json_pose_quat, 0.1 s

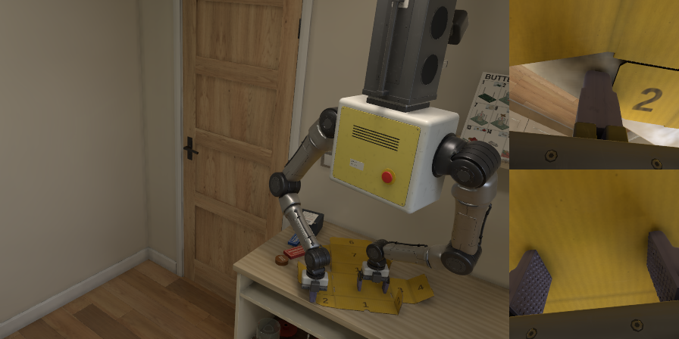R 191 76 15, 0 0 -100, 71 -71 0, 89. L -43 182 13, 0 0 -100, 70 -71 0, 0. Base. Camera -1137 -660 1076, 62 69 -38, 76 -65 6
{"right": {"position": [0.191, 0.076, 0.015], "rotation": [0.000, -0.924, -0.382, -0.001], "gripper": 0.089}, "left": {"position": [-0.043, 0.182, 0.013], "rotation": [0.000, -0.925, -0.380, 0.000], "gripper": 0.000}, "base": [0.000, 0.000, 0.000]}

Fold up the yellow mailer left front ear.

{"right": {"position": [0.192, 0.074, 0.006], "rotation": [-0.001, -0.924, -0.382, 0.000]}, "left": {"position": [-0.039, 0.178, 0.013], "rotation": [0.000, -0.925, -0.379, 0.000], "gripper": 0.001}}
